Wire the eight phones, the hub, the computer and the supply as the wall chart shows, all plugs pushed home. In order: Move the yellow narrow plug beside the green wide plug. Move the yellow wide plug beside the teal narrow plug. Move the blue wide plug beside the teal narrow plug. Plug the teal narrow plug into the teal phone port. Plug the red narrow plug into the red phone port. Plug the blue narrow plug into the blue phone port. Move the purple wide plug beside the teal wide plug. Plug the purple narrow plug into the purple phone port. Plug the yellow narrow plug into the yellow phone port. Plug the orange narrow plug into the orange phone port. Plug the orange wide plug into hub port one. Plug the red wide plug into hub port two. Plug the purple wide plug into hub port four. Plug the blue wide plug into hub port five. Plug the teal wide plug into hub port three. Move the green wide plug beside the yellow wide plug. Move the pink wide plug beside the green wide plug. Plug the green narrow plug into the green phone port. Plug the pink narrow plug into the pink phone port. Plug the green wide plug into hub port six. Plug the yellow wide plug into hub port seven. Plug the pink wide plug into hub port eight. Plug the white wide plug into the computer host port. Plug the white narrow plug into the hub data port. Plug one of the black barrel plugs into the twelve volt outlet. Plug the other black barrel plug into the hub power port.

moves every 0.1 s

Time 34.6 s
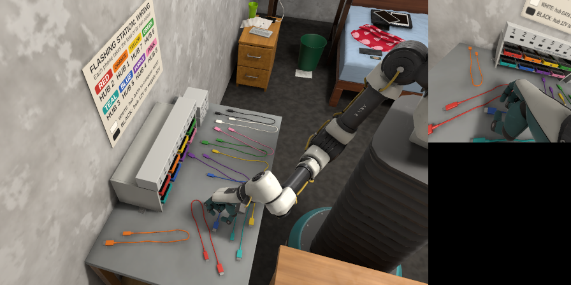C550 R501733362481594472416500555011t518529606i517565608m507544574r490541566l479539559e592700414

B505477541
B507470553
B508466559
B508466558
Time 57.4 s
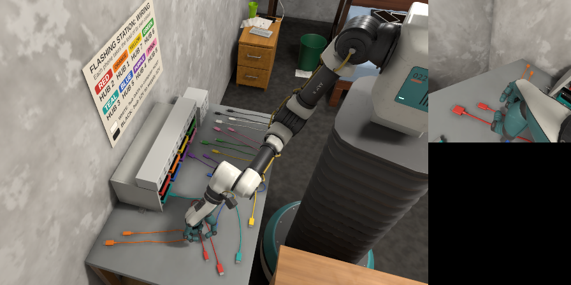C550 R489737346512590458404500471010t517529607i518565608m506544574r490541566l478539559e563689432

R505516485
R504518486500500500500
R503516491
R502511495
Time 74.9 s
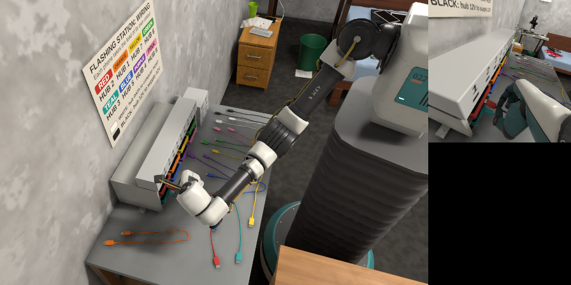C550 R468726385458590512527500596000t517537607i519552608m507543572r490540564l479539558e546675400

R501492499t503520486i505482485m500500497r500500497
R500492499m500500497r500500497l501501498
R499492500m500500497l500500498
R499492500m500500497r500500497l500500498
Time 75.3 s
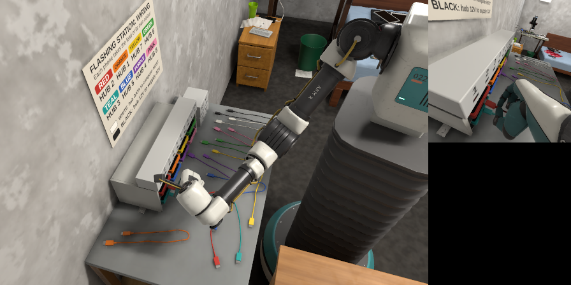C550 R468724385458590512527500596000t517537607i519552608m507543568r491540561l479540555e546675399

R499494500
Rt503519487m500500497r499501497l500501498
hold
hold
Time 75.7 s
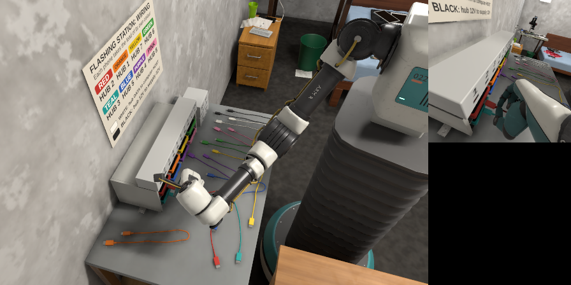C550 R468723385458590512527500596000t517537607i519552609m507543565r490541557l479540552e546675399

R497496501m500501498r500501499l500501499
R496496501
R495496502
R494496502m500501499r500501499l500501499
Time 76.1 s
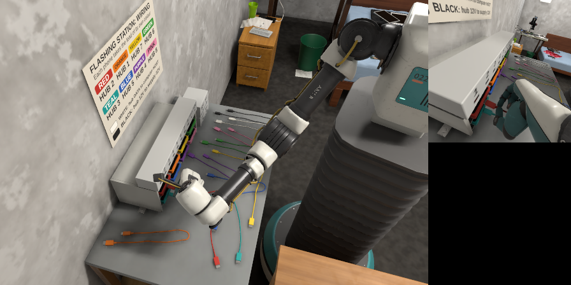C550 R468723385458590512527500596000t517537607i519552609m507544563r490542557l478541552e546675399

R494496502
R493496502
hold
Rt505521486i505481484
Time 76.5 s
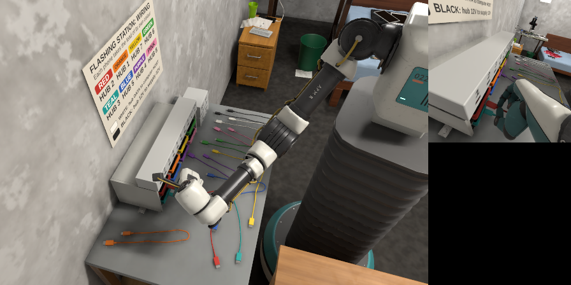C550 R467723385458590512527500596000t516537607i519552609m507545562r490542556l478542551e545674399

hold
hold
R495497502498500501500
R494497502495500502500
R494496502494500503500
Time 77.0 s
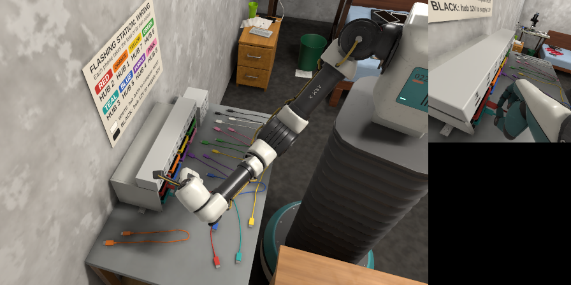C550 R467723385458590509528503596000t516537607i519552609m507545562r490542556l478542551e546675401

R494496502495500503500
R495497501499500501500
R495496500505500499500
R494496500509500498500
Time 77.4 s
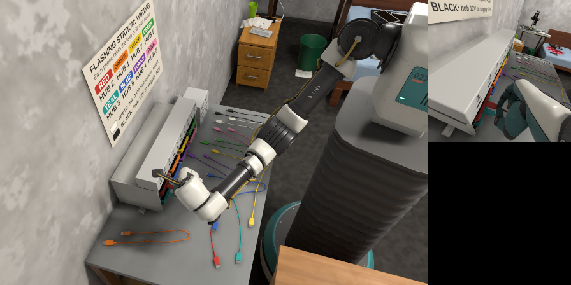C550 R466723385457590509528504596000t516537607i519552609m507545562r490542556l478542551e545675401

R494497500511500497500
R493497500508500498500
R493497501502500500500
R493497502497499502500
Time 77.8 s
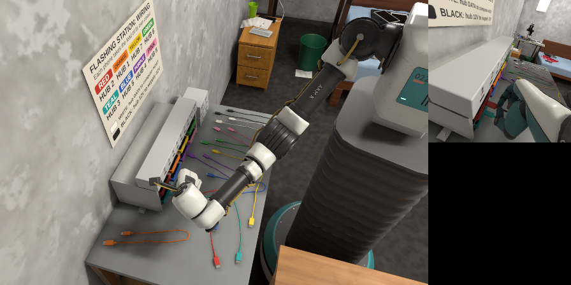C550 R466723385460590517528494596000t516538606i519553609m507545562r490542556l478542551e544671395

R493497502494499503500
R493497502494500503500
hold
hold
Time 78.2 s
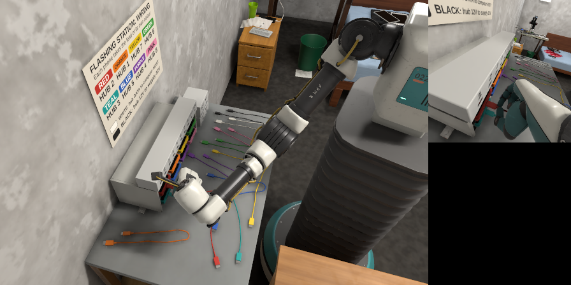C550 R466723385458590512528500596000t516538606i519553609m507545562r490542556l478542551e545674399

hold
R495497501t504518488i504482486m499500501r500500501l500499501
R497497500t503508494i502494493m499499505r500500503l501498503
R499497500t502496499i499507498m500497507r500498508l501498506
R501497499t501491502i498512500m500499509r500499506l501498507
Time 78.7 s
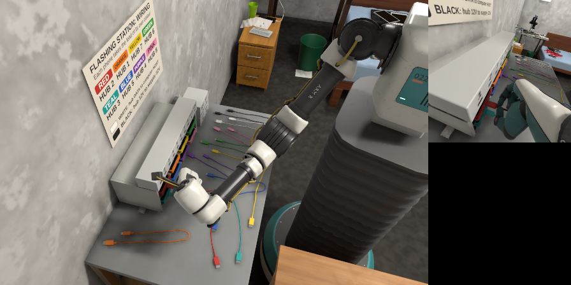C550 R466723385457590512528501596000t517538605i520554607m506544567r490542560l478540554e545674399

R503497499t501489503i498513501r500499503
R506497499i499509501m500500502r500500502l500500502
R508494499t500498499i499502500m500500502r500500502l500500501
R509491498500499500500i500499500r500500502
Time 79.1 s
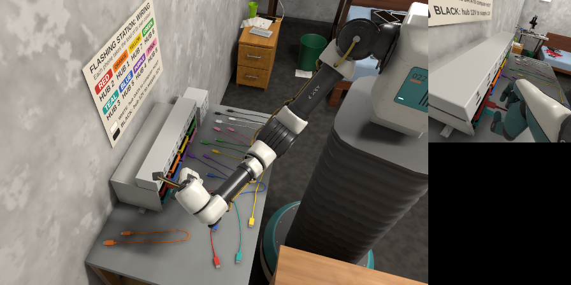C550 R467722385457590512528501596012t518528608i518567608m506543572r490541564l479539559e546675400

R511487498500496500500t500501499
R514486498500492500500i500499500r500499501
R518488500500489500500
R523493503500488500500
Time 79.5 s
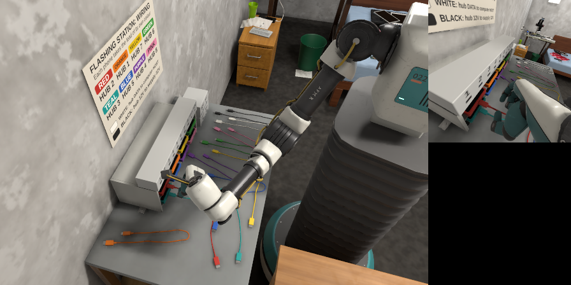C550 R473717383456590507517501598011t517529606i517565608m506543574r490540566l479539559e551680405

R529506513501491500500
R534518523501494501500
R538522529
R539520531500498500500
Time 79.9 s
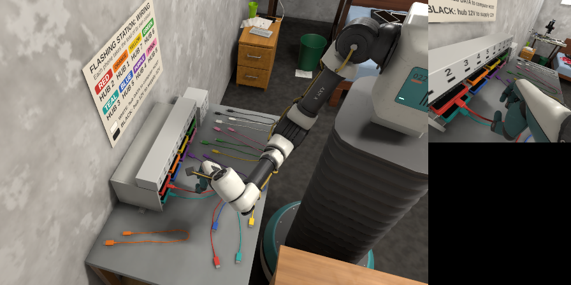C550 R486723391455589503508500600011t517529606i517565608m506543574r490540566l479539559e562689419

R539517531500498499500
R539516532
R534514529500499500500
R528513525500499500500
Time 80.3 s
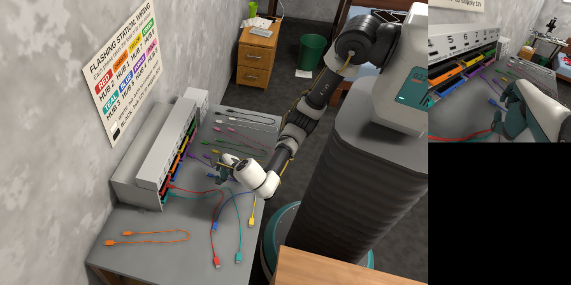C550 R500730403456590502505500600011t517529606i517565608m506543574r490540566l479539559e575692436

R518513517
R509512510
R503508504
hold
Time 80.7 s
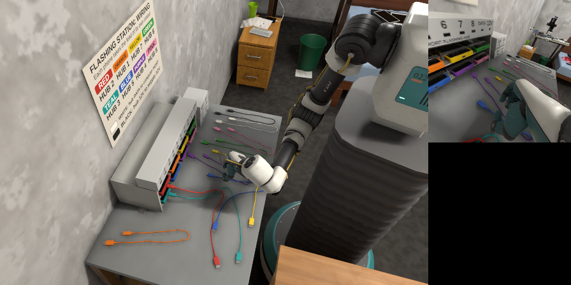C550 R507735410456590502504500600011t517529606i517565608m506543574r490540566l479539559e580692442

hold
hold
hold
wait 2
R499499498
